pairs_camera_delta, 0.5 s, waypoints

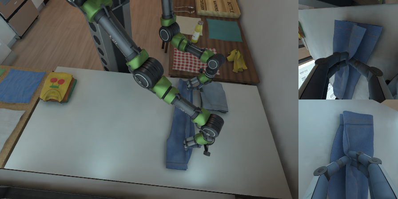R 207 253 782, -52 55 66, -85 -32 -41, 0, tips 0 -6 142, 12 8 145, -12 9 145. L 265 -75 964, -69 47 55, 72 39 57, 0, tips 0 6 142, 12 -7 145, -12 -8 145. Base. Camera 838, 3 -48 -88

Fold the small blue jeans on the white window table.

R: position x=+9 y=+2 z=+1 rotation rx=-1.1 ry=+12.8 rz=-7.1 grip=+29 thumb thumb_x=+0 thumb_y=-20 thumb_z=+3 index index_x=+0 index_y=+17 index_z=+1 middle middle_x=+0 middle_y=+16 middle_z=+1 | L: position x=+9 y=+2 z=+2 rotation rx=-1.5 ry=+17.5 rz=-9.7 grip=+35 thumb thumb_x=+0 thumb_y=+27 thumb_z=+4 index index_x=+0 index_y=-18 index_z=+3 middle middle_x=+0 middle_y=-18 middle_z=+2 | base forward=+0 left=+0 turn_left=+0.0
